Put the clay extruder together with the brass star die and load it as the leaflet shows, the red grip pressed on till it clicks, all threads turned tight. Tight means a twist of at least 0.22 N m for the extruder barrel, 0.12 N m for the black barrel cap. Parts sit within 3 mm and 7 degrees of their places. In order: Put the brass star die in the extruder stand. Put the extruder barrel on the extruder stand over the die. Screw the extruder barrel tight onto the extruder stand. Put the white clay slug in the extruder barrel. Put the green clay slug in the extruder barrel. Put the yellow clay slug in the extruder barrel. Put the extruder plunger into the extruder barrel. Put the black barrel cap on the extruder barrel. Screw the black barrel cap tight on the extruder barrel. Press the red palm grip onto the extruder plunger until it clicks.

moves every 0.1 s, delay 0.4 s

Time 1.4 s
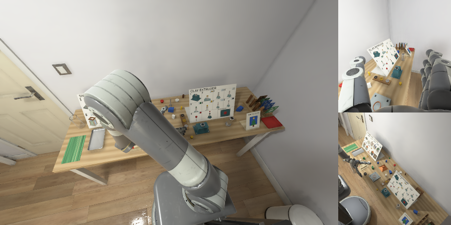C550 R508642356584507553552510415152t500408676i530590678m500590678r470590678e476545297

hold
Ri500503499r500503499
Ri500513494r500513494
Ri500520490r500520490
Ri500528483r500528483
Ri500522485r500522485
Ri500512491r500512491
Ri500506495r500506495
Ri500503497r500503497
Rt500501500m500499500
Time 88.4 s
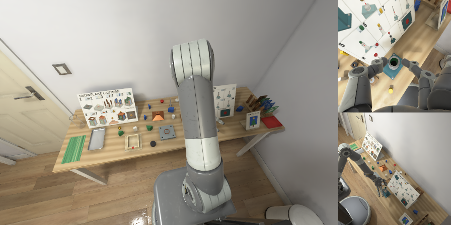C550 R570683392544578546572500431036t500469676i530625656m500528678r470624657e516540325

R496479498
R487481491499499502500
R480493484498499502500
R475511480497500502500
R472527477497501502500
R473537477497501502500
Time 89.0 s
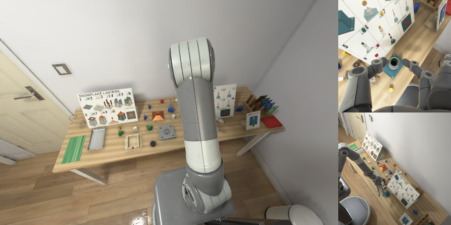C550 R569678391543578546573500431038t500468676i530625657m500530678r470624657e514537320

R476542478497500502500
R480543478498498503500
R484541479498497503500
R490534487498497502500
R495526495
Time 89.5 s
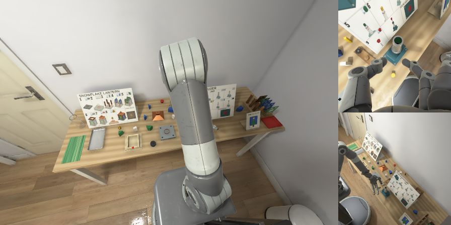C550 R556686380540581542572500431040t500468676i530625657m500530678r470624657e509538319

R498515499
hold
hold
hold
R499510498
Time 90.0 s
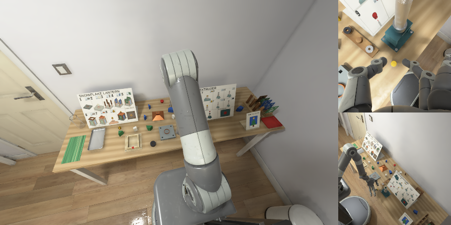C550 R548706372537584541575500434040t500468676i530625657m500530678r470624657e509551335

R498521497
R498525498
R499523499
R500519499
R500514499
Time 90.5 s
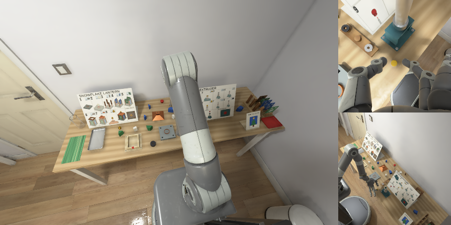C550 R548709372536584541575500434040t500468676i530625657m500530678r470624657e509554338

R500507500
R500502500
hold
hold
Rt500506500m500495500
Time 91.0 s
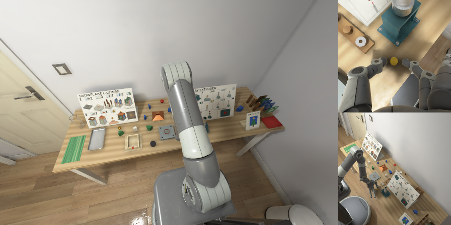C550 R547721371536584541575500434040t500468676i530625657m500530678r470624657e508565347

hold
Rt500506500m500495500
Rt500506500m500495500
Rt500506500m500495500
Rt500506500m500495500
Rt500506500m500495500
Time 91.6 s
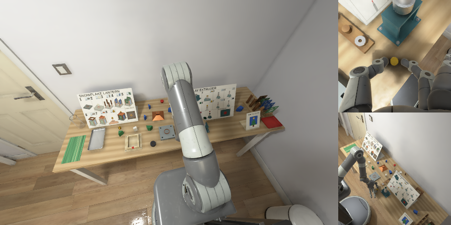C550 R547721371536584541575500434031t500472676i530625657m500527678r470624657e508566347

Rt500501499m500498499
Rt500503498i500498502m500494497r500497502
Rt500504498i500495505m500493497r500493506
Ri500493506r500492506
Ri500493506r500492506
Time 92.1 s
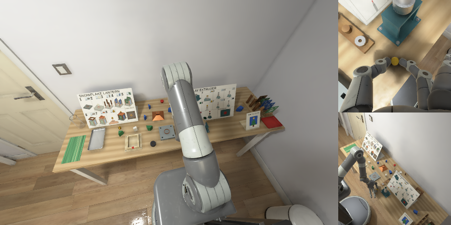C550 R547721371536584541575500434020t500478677i530625657m500522679r470624657e508565347

Ri500493505r500492506
Rr500494505
Ri500497502r500494504
R500494500i500495503r500493504
R501483501i500494504r500495503
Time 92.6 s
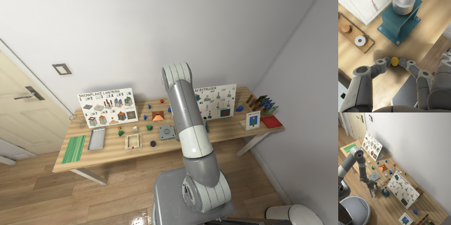C550 R547721371536584541575500434019t500478676i530618663m500521678r470615664e508566347

R503472506
R508464514500501500500i500495503r500499501
R511460517500502500500
R510457516500503500500
R510455513
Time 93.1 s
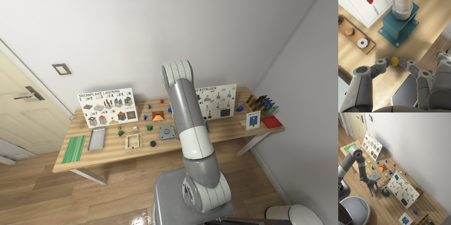C550 R548716371536584541575500434019t500478676i530609669m500521678r470606670e509562345

R511454512500502500500
R514456513e485479463
R517459515e482486469
R521465517500499499500e484494479
R526474520e488501494
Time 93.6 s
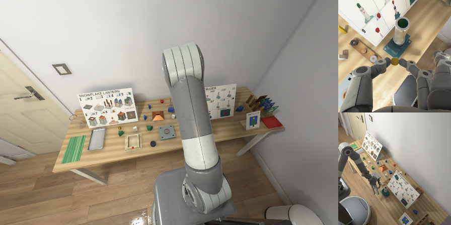C550 R553693379537584540573500431019t500478676i530605671m500521678r470606671e511543327

R528485520
R523498516
R515509510e522502516
R507515505e526502515
R502514501e523501511
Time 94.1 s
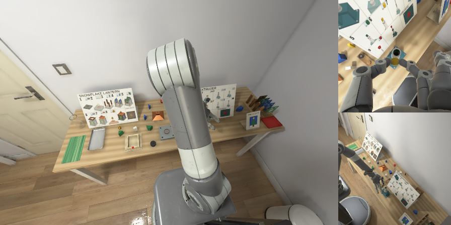C550 R564674388537584540573500432019t500478676i530605671m500521678r470606671e505536313

R500507500e513500504
Re504499500
hold
hold
R499502499503500497500
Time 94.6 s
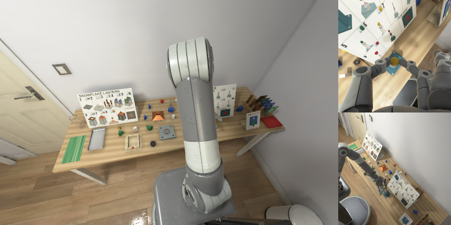C550 R570680392538584539573500431019t500478676i530605671m500521678r470606671e514538321

R498503498507500493500
R498504498510500491500
R497504498511500490500
R497504499509500492500
R497504499505500496500e497507510
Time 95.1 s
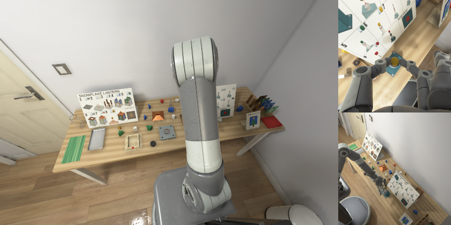C550 R570680392540581542573500431019t500478676i530605671m500521678r470606671e517537321

R499502499502500498500e500504505
R500501498
R499501498
R498500498
R499500499499500502500
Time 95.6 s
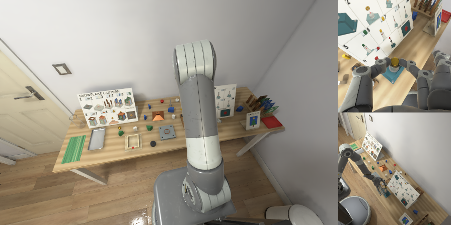C550 R569682391550569553573500431019t500478676i530605671m500521678r470606671e518541326

R500500501497500503500
R502501502494500506500
R503501502491500508500
R503501503490500509500
R502501502491500508500
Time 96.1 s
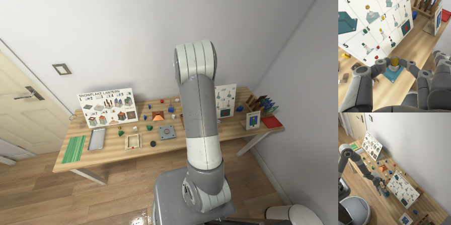C550 R568682391549570552573500431019t500478676i530605671m500521678r470606671e518541326

R501500502495500505500i500501499m500495499
R500500501t500503499i500502498m500496499r500502499
Ri500504498r500503498
Rr500503498
Rt500502499m500496499
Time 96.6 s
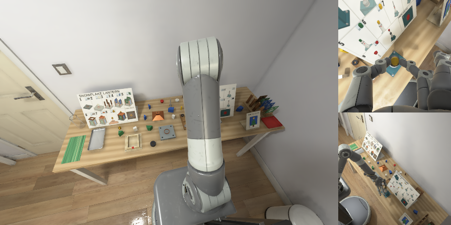C550 R569683392539582541573500431019t500478676i530605671m500521678r470606671e520538323

Rt500501500i500498501m500499500r500499500
Rt500499500i500497501m500501500r500498501
Rt500498500m500502500
Rt500496500m500503500
Rt500495500m500504500
Rt500493500i500509494m500505500r500509495
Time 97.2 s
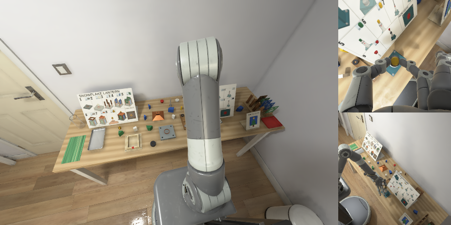C550 R569683392538583541573500431020t500478676i530609669m500521678r470608669e520538323

Ri500512492r500512492
Ri500512492r500513490
Ri500509493r500506495
Ri500507495
Ri500505496r500505496
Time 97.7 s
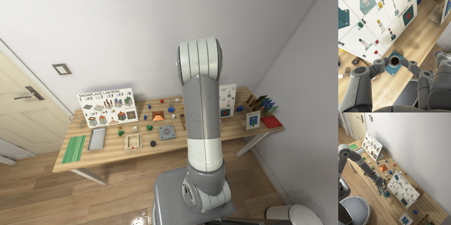C550 R569683392538583540573500431028t500474676i530607670m500525678r470607670e520538323

Rr500505496
Ri500501499r500505496
Rr500504496
R500498500t500501500m500499500
R500487500500498500500
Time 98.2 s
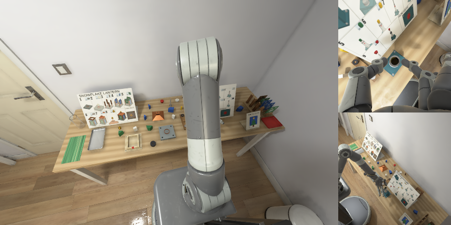C550 R569683392539583540573500431035t500470676i530624658m500528678r470619662e520538323

R499474501500495500500
R495462506500490500500
R489458513500485500500
R481465523500482500500
R474476531500482500500
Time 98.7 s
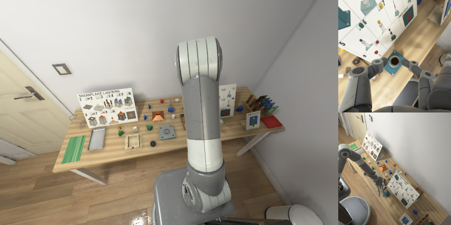C550 R569681392538583541573500432034t500470676i530625657m500528678r470624657e519537321

R469488537500483500500
R465496538500484500500
R462499537501485500500
R459499533501485500500
R457496523502485500500
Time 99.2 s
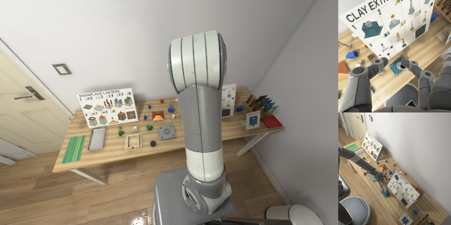C550 R561662402525583550589500455034t500471676i530625657m500527678r470625657e515531308

R454494513503486500500
R453492510503487501500
R451492512503487501500
R450493518503488500500
R452494523503489500500
